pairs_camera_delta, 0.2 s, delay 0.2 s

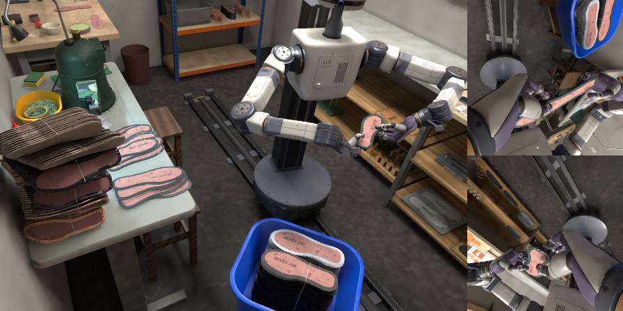R 461 -51 1303, 78 -39 49, 1 79 61, 26, tips 15 26 125, 21 67 125, 4 67 125, -12 68 122, -28 72 109. L 553 -97 1371, -98 -17 6, 10 -83 -55, 0, tips 15 -37 124, 21 -52 126, 4 -50 125, -12 -49 121, -28 -49 109. Base. Camera 1706, 6 -76 -65

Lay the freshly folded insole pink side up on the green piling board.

R: position x=+1 y=-1 z=+1 rotation rx=+0.0 ry=+0.0 rz=+0.0 grip=-15 thumb thumb_x=+0 thumb_y=+8 thumb_z=+0 index index_x=+0 index_y=-8 index_z=+0 middle middle_x=+0 middle_y=-8 middle_z=+0 ring ring_x=+0 ring_y=-8 ring_z=+0 little little_x=+0 little_y=-8 little_z=+0 | L: position x=+0 y=+0 z=+0 thumb thumb_x=+0 thumb_y=-12 thumb_z=-4 index index_x=-1 index_y=+8 index_z=-3 middle middle_x=+0 middle_y=+4 middle_z=-2 ring ring_x=+0 ring_y=+0 ring_z=+0 little little_x=+0 little_y=+0 little_z=+0 | base forward=+0 left=+0 turn_left=+0.0
